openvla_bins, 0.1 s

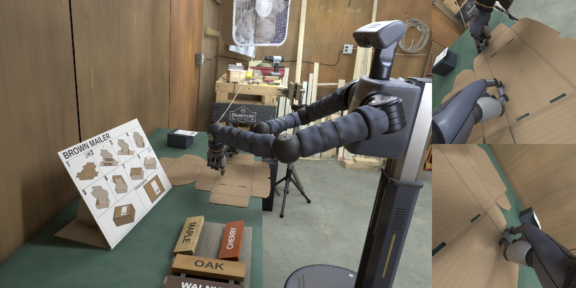R 78 67 1655, -21 77 60, -97 -22 -6, 0, tips 33 78 94, 24 109 123, 5 40 64, -10 38 59, -22 37 55. L 10 137 1361, -9 99 14, -9 13 -99, 0, tips 32 -78 95, 28 -111 121, 5 -40 64, -10 -37 59, -22 -37 55. Base. Camera 579, 6 -95 -31

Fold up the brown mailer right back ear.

127 130 127 115 127 130 0 128 128 128 128 128 128 128 128 128 128 128 128 128 128 128 128 128 128 128 128 128 0 128 128 128 128 128 128 128 128 128 128 128 128 128 128 128 128 128 128
